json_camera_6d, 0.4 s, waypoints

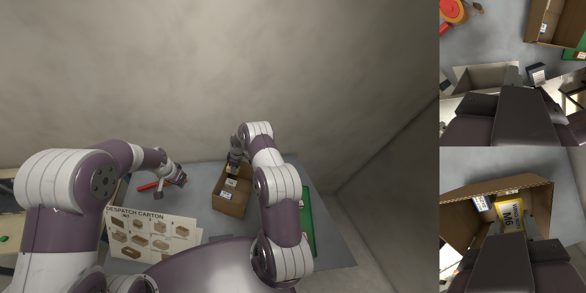R 86 128 930, 0 69 72, 38 -67 64, 44. L -164 160 692, 18 54 82, 92 21 -34, 0. Base. Camera 961, 0 -68 -73
{"right": {"position": [0.086, 0.128, 0.930], "rotation": [-0.927, -0.271, 0.261, 0.376, -0.671, 0.639], "gripper": 0.044}, "left": {"position": [-0.164, 0.160, 0.692], "rotation": [0.352, -0.815, 0.460, 0.919, 0.206, -0.337], "gripper": 0.000}, "base": [0.000, 0.000, 0.000]}

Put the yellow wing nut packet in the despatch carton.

{"right": {"position": [0.087, 0.199, 1.008], "rotation": [-0.926, -0.274, 0.258, 0.377, -0.674, 0.636], "gripper": 0.042}, "left": {"position": [-0.164, 0.159, 0.693], "rotation": [0.352, -0.814, 0.461, 0.919, 0.206, -0.337], "gripper": 0.000}, "base": [0.000, 0.000, 0.000]}
